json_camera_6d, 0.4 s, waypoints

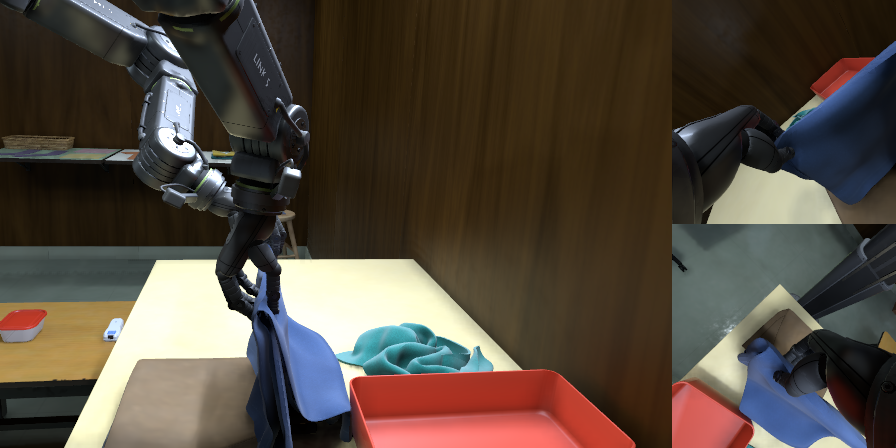R -75 97 660, 45 85 28, -88 48 -3, 1, tips 15 38 102, 16 53 106, 2 50 105, -10 48 102, -24 47 92. L -108 50 858, 23 94 26, -96 26 -10, 1, tips 14 -37 102, 17 -52 106, 4 -50 105, -11 -47 103, -24 -46 92. Base. Camera 454, 4 -97 -23
{"right": {"position": [-0.075, 0.097, 0.660], "rotation": [0.162, 0.230, -0.960, -0.876, 0.482, -0.033], "gripper": 0.001, "thumb": [0.015, 0.038, 0.102], "index": [0.016, 0.053, 0.106], "middle": [0.002, 0.050, 0.105], "ring": [-0.010, 0.048, 0.102], "little": [-0.024, 0.047, 0.092]}, "left": {"position": [-0.108, 0.050, 0.858], "rotation": [0.161, 0.228, -0.960, -0.959, 0.264, -0.098], "gripper": 0.001, "thumb": [0.014, -0.037, 0.102], "index": [0.017, -0.052, 0.106], "middle": [0.004, -0.050, 0.105], "ring": [-0.011, -0.047, 0.103], "little": [-0.024, -0.046, 0.092]}, "base": [0.000, 0.000, 0.000]}

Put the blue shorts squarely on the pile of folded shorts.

{"right": {"position": [-0.198, 0.197, 0.663], "rotation": [0.164, 0.232, -0.959, -0.832, 0.555, -0.008], "gripper": 0.001, "thumb": [0.019, 0.068, 0.081], "index": [0.017, 0.028, 0.095], "middle": [0.004, 0.039, 0.100], "ring": [-0.010, 0.044, 0.100], "little": [-0.024, 0.047, 0.092]}, "left": {"position": [-0.231, 0.150, 0.862], "rotation": [0.162, 0.224, -0.961, -0.914, 0.402, -0.060], "gripper": 0.000, "thumb": [0.019, -0.068, 0.082], "index": [0.017, -0.027, 0.094], "middle": [0.004, -0.039, 0.100], "ring": [-0.010, -0.044, 0.102], "little": [-0.024, -0.046, 0.092]}, "base": [0.000, 0.000, 0.000]}
